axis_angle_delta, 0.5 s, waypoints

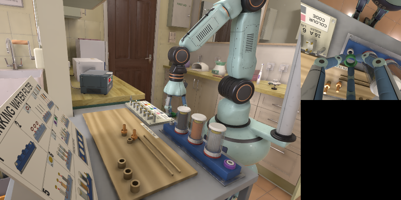R 267 -78 96, -1 0 -100, 14 99 0, 28, tips 0 -23 147, 19 11 146, -19 11 146. Base. Camera 719 475 382, -49 -82 -31, -87 50 6

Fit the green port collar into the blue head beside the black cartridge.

position: 0.1 0.0 -1.3; rotation: -0.22 -0.78 0.58 0.2; gripper: 1.3; thumb: 0.0 0.9 -0.3; index: -1.1 -0.6 -0.5; middle: 0.9 -0.6 -0.4
base: -0.1 0.0 0.0
